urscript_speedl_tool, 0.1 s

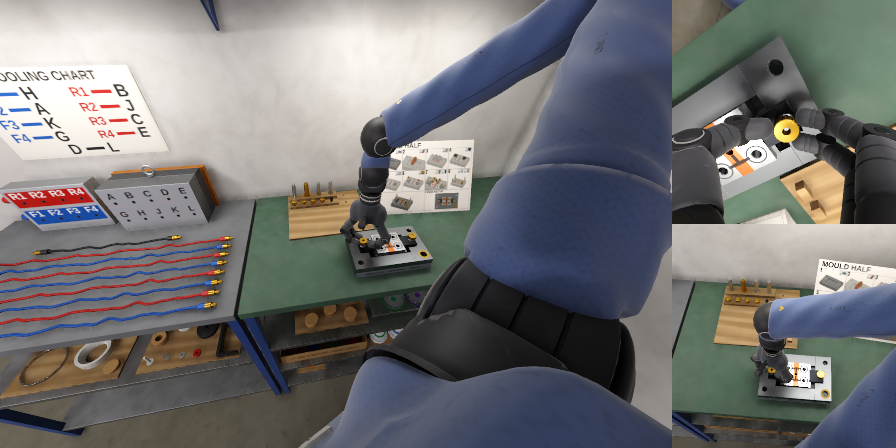R 93 541 533, -2 100 -1, -91 -2 41, 22, tips 0 -23 158, 15 21 160, -15 20 159. Base. Head -44 40. Camera 609, 0 65 76, 100 0 0

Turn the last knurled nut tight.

speedl(in_tool([0.001, -0.002, 0.008, 0.07, 0.01, -1.82]), a=5)
rq_move(219)
set_thumb([0.000, 0.000, 0.000])
set_index([0.000, 0.000, 0.000])
set_middle([0.000, 0.000, 0.000])
set_base([0.000, 0.000, 0.00])
set_head([0.00, 0.00])
